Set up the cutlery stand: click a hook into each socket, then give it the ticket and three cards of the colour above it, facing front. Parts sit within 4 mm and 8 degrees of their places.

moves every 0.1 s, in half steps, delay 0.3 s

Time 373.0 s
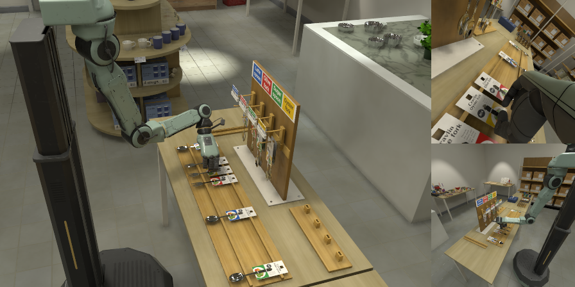C534 R501791633500600497525497403002t522541628i524571630m508552589r487548579e425727607

R502518500t500502500i500499500
R500508500t500505500i500495500
R500504500
Rt500499500
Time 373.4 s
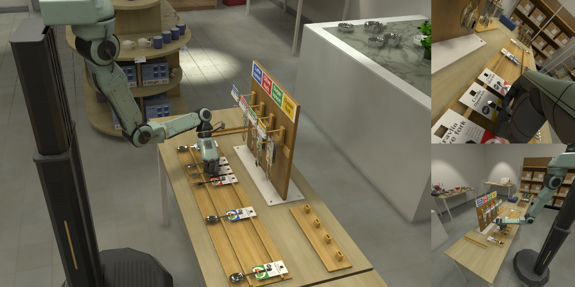C534 R501796634500600497525497403002t522541628i524571630m508552589r487548579e425727607

Rt500499500i500500501
Rt500502499i500498499m500500499
Rt501505498i501497498m500500496r500500497
Rt501506498i501496498
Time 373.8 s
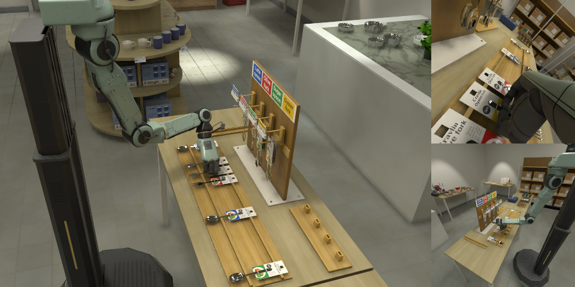C534 R501796634501600497525497403000t522543629i525568630m508552589r487548579e426727607

R500502500m500500496r500500496
R500496500m500500496r500500497
R502486500i501495498m500500496r500500497
R504460498502500496500m500500496r500500497
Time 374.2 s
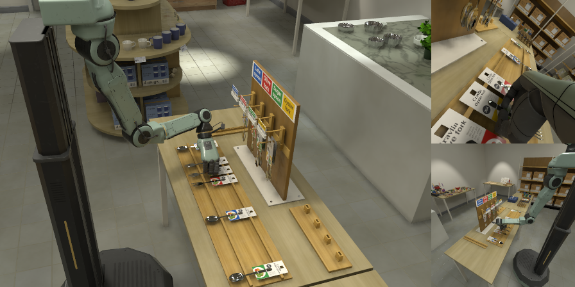C534 R501797634501600497525497403000t522544628i525568630m508552586r487549577e425727607

R507440493503500492500t501506497m500500496r500501497
R515444485506500481500
R522458476507502471500i500494497m500500497r500501497
R527468471509502465500
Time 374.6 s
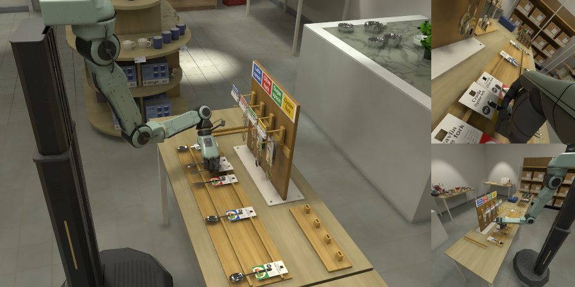C534 R502791633503600498525498403000t522544629i525567630m508552580r487549573e425727607

R529470471511502463500m500501498r500501497
R529472471511502463500
R530474473510502461500
R530476473510502461500m500501499r500501499
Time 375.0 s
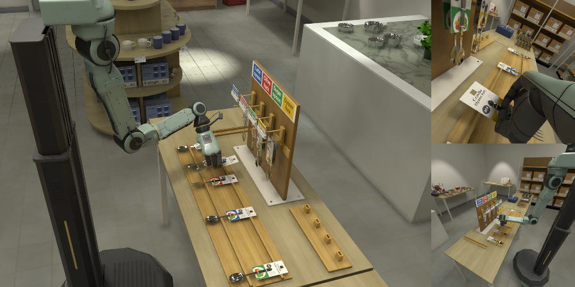C534 R508781629524597505524499403000t522544629i525567630m508553577r487550569e418730600

R529476471511500463500
R529474471511500463500
R529474469510502461500
R527472467510502461500
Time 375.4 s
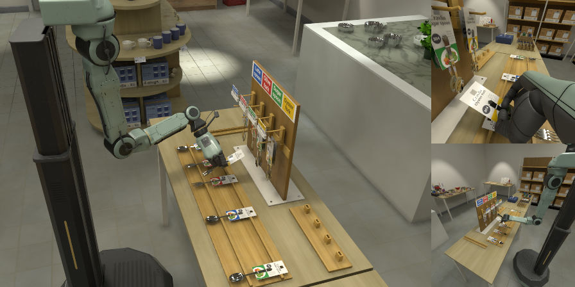C534 R516775623550585512523501403000t522544629i525567630m508554576r487551567e410731593

R525472464511502463500
R522472460511500463500
R524470458510500461500
R524470456510502461500
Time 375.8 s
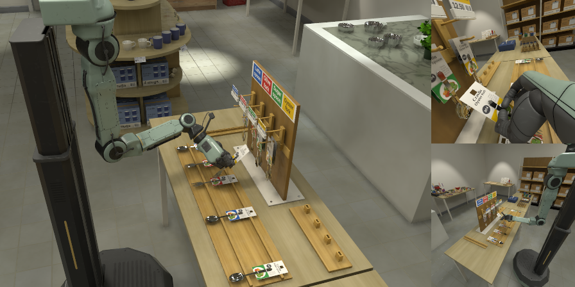C534 R524768616572567519523503403000t522544629i525567630m508554575r487551567e403731587

R522472456510502461500
R524472458510500461500
R524472458510502461500
R524472458511502463500
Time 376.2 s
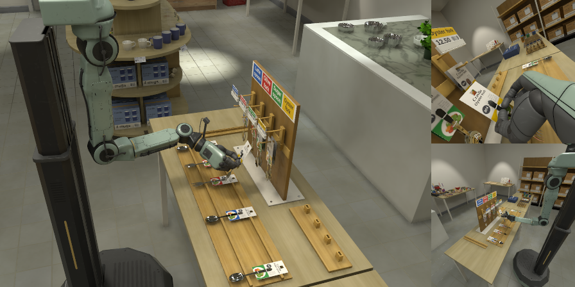C534 R530760607588542523523505403000t522544629i525567630m508554575r487551567e396731583

R527474461509500465500
R533480471507500471500
R539484484506502479500
R536490497503502488500
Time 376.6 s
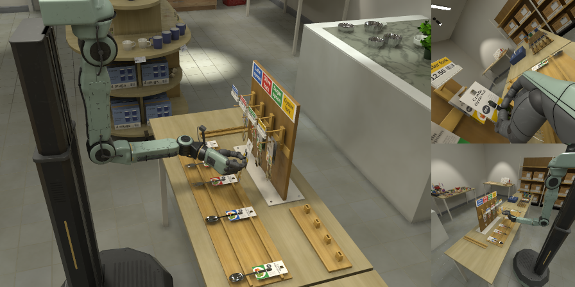C534 R536753598596514526525506403000t522544629i525567630m508554575r487551567e394731584

R526498502
R512498503
hold
hold
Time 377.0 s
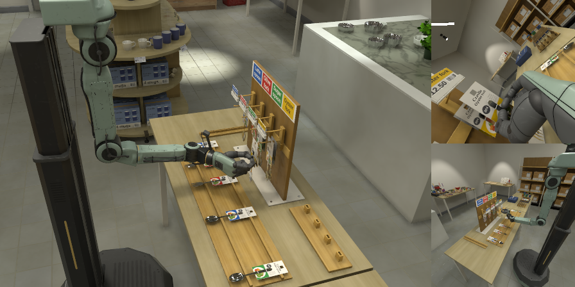C534 R543749595597500526526505403000t522544629i525567630m508554575r487551567e400731586

R500500500
hold
R508500501500496498500
R514500503498494496500
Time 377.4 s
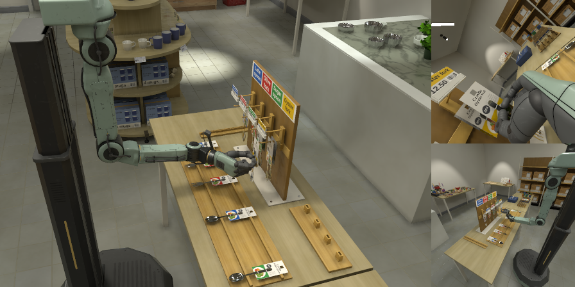C534 R544749596597500525525505403000t522544629i525567630m508554575r487551567e402731587

R525502506496494496500
R533506509498496498500
R539508510
R539506510
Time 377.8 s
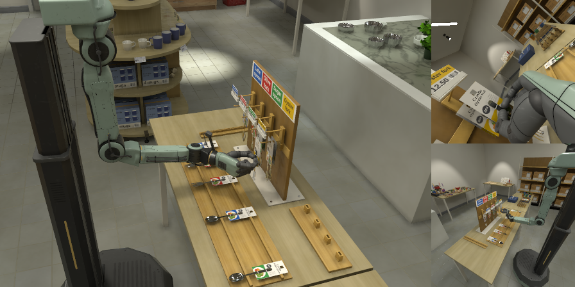C534 R547749596596498528528504404000t522544629i525567630m508554575r487551567e403731587

R527504508
R513504505
hold
hold
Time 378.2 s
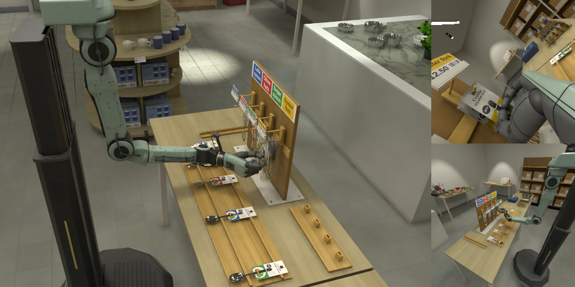C534 R555750599596498529529503404000t522544629i525567630m508554575r487551567e411731590

hold
hold
R500500498498498500500
R500502498t500505498i501496498
Rt500502499i500498499
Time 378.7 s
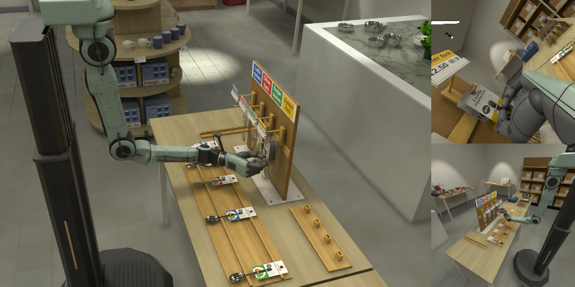C534 R556751599596498529529503404000t522544629i525567630m508554575r487551567e413731590

Rt500499500i500501500
hold
Rt500498500i500502500
Rt500497500i499504500m500499505r500498504
Rt500498500m500499507r500497507
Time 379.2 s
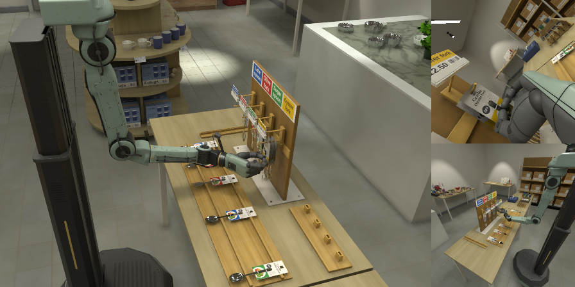C534 R556751599595498530530502405000t522544629i525568630m508554575r487551567e413731590

Rm500500507r500497508
R498500500m500500507r500499507
R488500497m500499506r500500505
R475500492m500499505
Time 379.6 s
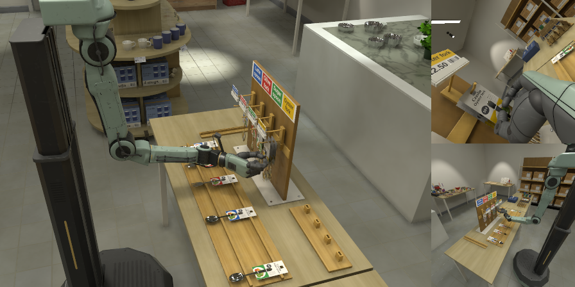C534 R556751599595498530530502405002t522541629i524571630m508553580r487549571e413731590

R458502484498500502500r500500502
R449508473496500504500m500500502
R464520461495502513500
R488532455492504523500
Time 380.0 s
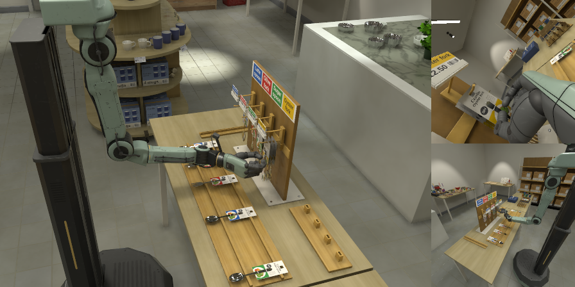C534 R553751598595498530530502405003t522541629i524572631m508552588r487548578e410731589

R505540451489506529500
R515544446485506532500
R519546446485506532500
R519546446485506532500
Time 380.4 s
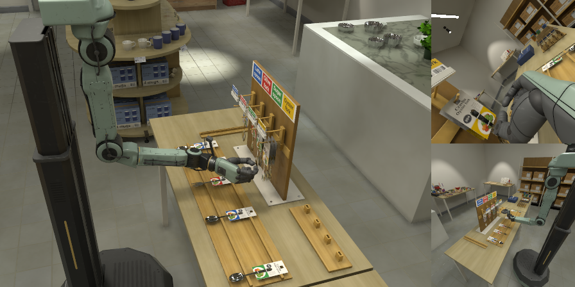C534 R545756590595509529529501404003t522541629i524572631m508552589r487548579e401731587

R519548446485506534500
R519548444485506536500
R517544440485506536500
R514536434487506535500
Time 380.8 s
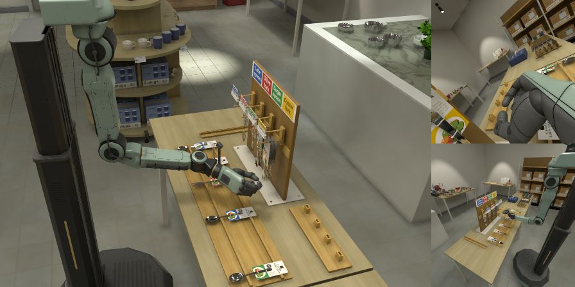C534 R549767578591534522525497403003t522541629i524572631m508552589r487548579e405731588

R507528427489504535500
R501518422489502535500
R494510414491502537500
R491504406493502537500
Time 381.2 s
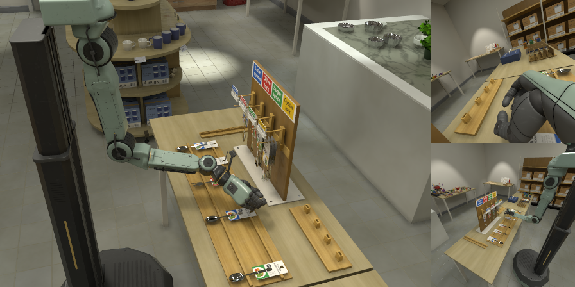C534 R553778564580558514522493403003t522541629i524572631m508552589r487548579e414731587

R491504400493500537500
R493504398492500539500
R493504398492502539500
R491504400491502537500
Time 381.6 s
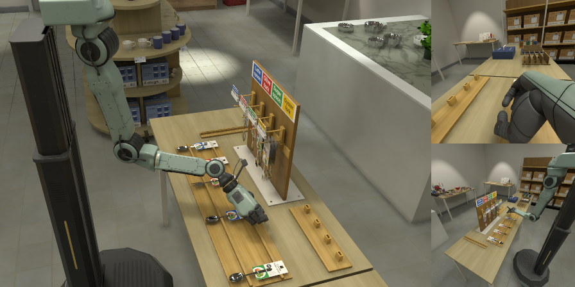C534 R551782545562578509523493403003t522541629i524572631m508552589r487548579e422730584

R491504400491500537500
R491504400494500539500
R493506400493502537500
R493506402493502537500
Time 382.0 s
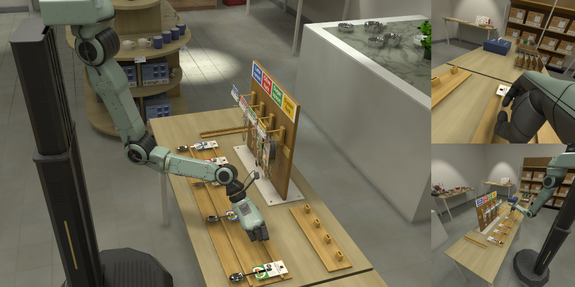C534 R549784522537593504525495403003t522541629i524572631m508552589r487548579e435726576

R493516420493502531500
R497530450494500519500
R498532476497500508500
hold
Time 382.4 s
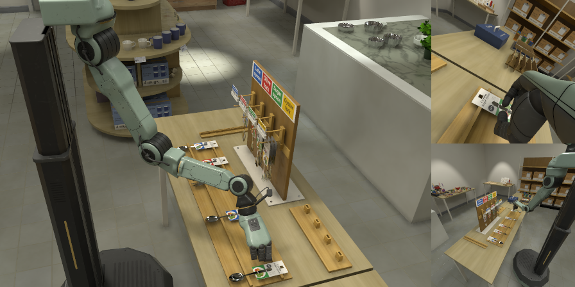C534 R546785500510600500526498403003t522541629i524572631m508552589r487548579e451717564

R500502500
hold
hold
R500518502
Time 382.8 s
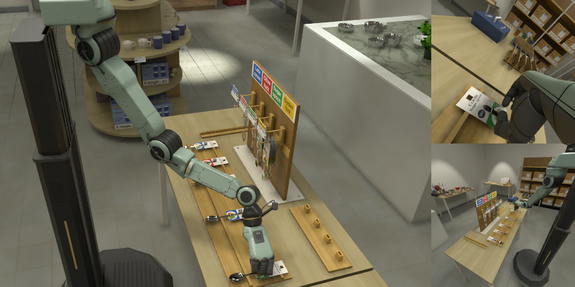C534 R545791492501600498526498403003t522541629i524572631m508552590r487548579e459710559

R500532502500502500500
R498530502
R500518502t500502500i500498500
R500508500t500505500i501495500
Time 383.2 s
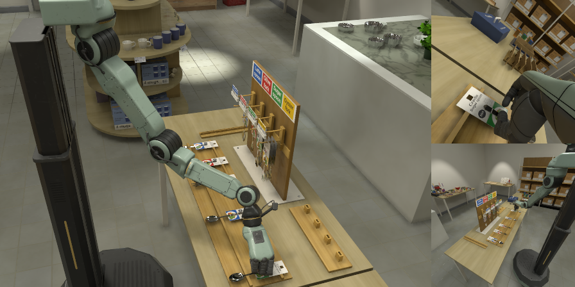C534 R545792492501600498526497403003t522541629i524572631m508552590r487548579e459710559

R500504500
Rt500504500i501495500
Rt500498500i500498500
Rt500501499i500498499m500500499
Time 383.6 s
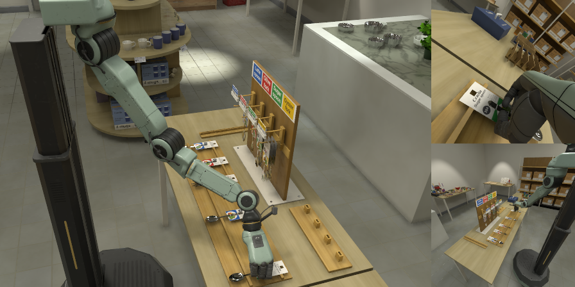C534 R545796492501600498525497403000t522543629i524570630m508552590r487548579e461708558

Rt500504498i500497498m500500497r500501497
Rt501506497i501496497m500499496r500500496
Rm500500496
R498498502t501506497i501495497m500500496r500500497
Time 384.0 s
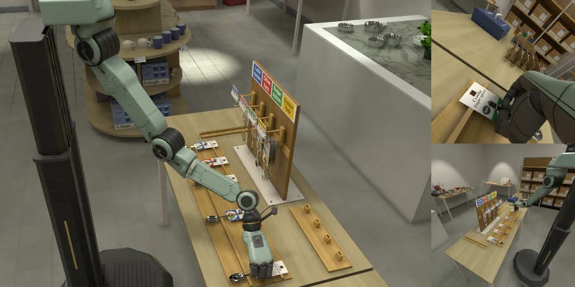C534 R545796492501600497525497403000t522543629i525567630m508552589r487548579e461708558

R498488502i501494498m500500496r500500497
R501466506502500498500
R499446514502500496500m500500496r500501497
R495450537503500490500
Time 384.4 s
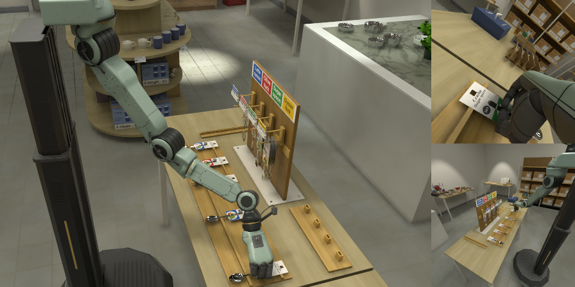C534 R545796492501600498525497403000t522544628i525568630m508552584r487548575e461709558

R495464557504500482500m500500496r500501497
R495474571506500475500
R494476585507500471500m500501498r500501497
R493478597509500467500
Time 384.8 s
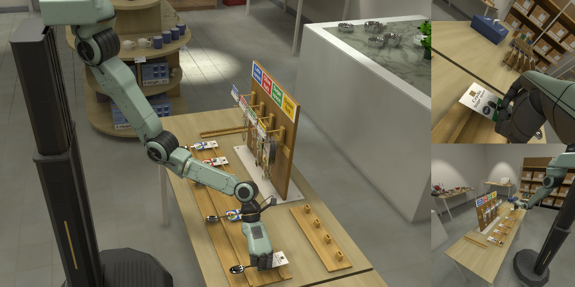C534 R545787496505600499525498403000t522544629i525567631m508552580r487549571e454715563

R494478603511500465500m500502499r500501498
R494478603511498465500
R494480603511498465500
R494480603511500465500
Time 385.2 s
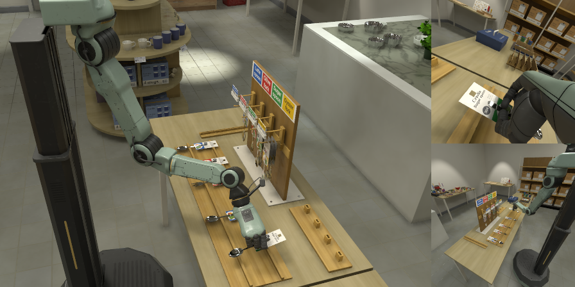C534 R544781515526596504524497403000t522544629i525567631m508553577r487550568e438724573

R494480603511500465500
R494480603511500465500
R494480603511500465500
R495480601511498465500
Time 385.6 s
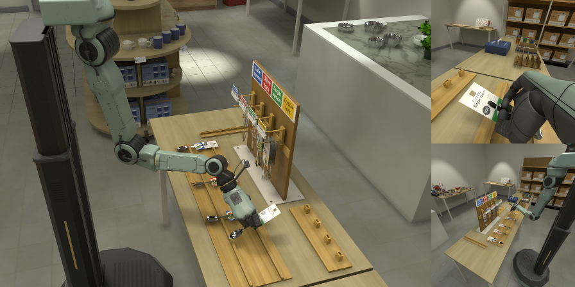C534 R543776537550586511524498403000t522544629i525567631m508554576r487551567e421730583

R493480599511498465500
R489478595509498465500
R486478590509498467500
R484476586511498469500
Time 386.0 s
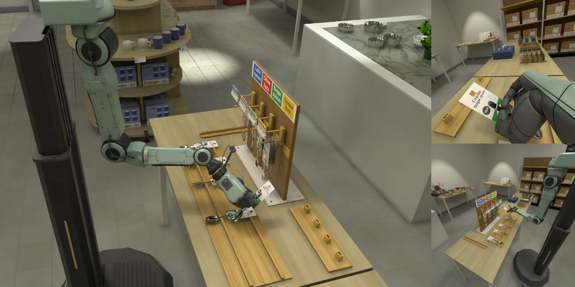C534 R543771560571569516523499403000t522544629i525567631m508554576r487551567e407731587

R480474582511498469500
R480474582511498469500
R480474582511496469500
R478470586511496469500
